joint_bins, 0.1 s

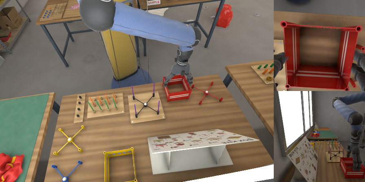R joints 79 16 -113 91 -64 -12 99, 696 16 103, 0 0 -100, 41 91 0, 138, tips 0 -81 177, 15 79 178, -15 79 178. Torso joints 888. Base. Camera 1110 -499 869, -53 27 -80, 53 85 -7

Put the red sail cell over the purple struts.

130 129 130 131 125 129 130 205 128 128 128 128 128 128 128 128 128 128 128 128 128
